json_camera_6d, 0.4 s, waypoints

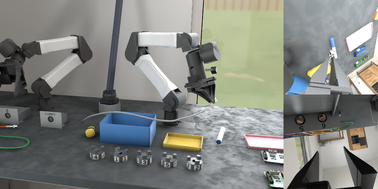R -540 -2 1160, -1 65 -76, 100 2 1, 75. L 273 24 1133, 25 97 1, 63 -15 -76, 9. Camera 443, 1 -96 -27
{"right": {"position": [-0.540, -0.002, 1.160], "rotation": [-0.023, 0.759, 0.651, 1.000, 0.025, 0.007], "gripper": 0.075}, "left": {"position": [0.273, 0.024, 1.133], "rotation": [0.738, -0.193, 0.647, 0.628, -0.154, -0.763], "gripper": 0.009}}

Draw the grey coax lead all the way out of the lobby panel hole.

{"right": {"position": [-0.540, -0.002, 1.160], "rotation": [-0.023, 0.759, 0.651, 1.000, 0.025, 0.007], "gripper": 0.075}, "left": {"position": [0.307, 0.070, 1.197], "rotation": [0.589, -0.263, 0.764, 0.738, -0.210, -0.642], "gripper": 0.004}}
